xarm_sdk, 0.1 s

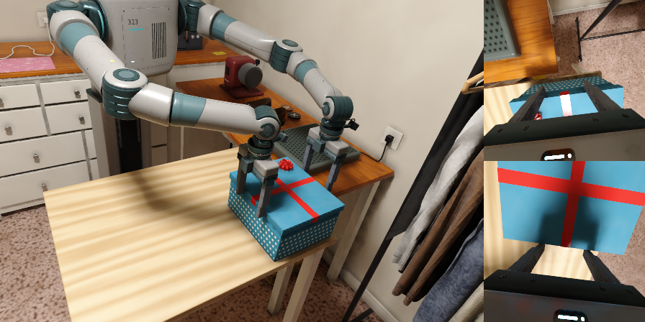R 738 -62 132, 0 -1 -100, 97 -24 0, 99. L 801 193 133, 0 1 -100, 97 -24 0, 99. Base. Camera 1178 -658 765, -53 64 -56, 71 69 12
right.set_servo_cartesian([737.9, -62.4, 132.2, -180.0, 0.5, 76.4])
right.set_gripper_position(655)
left.set_servo_cartesian([801.3, 193.0, 133.5, 179.8, -0.4, 76.4])
left.set_gripper_position(658)
base.move(0.0, 0.0, 0.0)

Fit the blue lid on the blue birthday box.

right.set_servo_cartesian([738.3, -58.9, 129.0, -179.9, 0.1, 76.1])
right.set_gripper_position(654)
left.set_servo_cartesian([800.4, 188.7, 129.1, 179.8, 0.1, 76.2])
left.set_gripper_position(657)
base.move(-0.1, 0.0, 0.0)
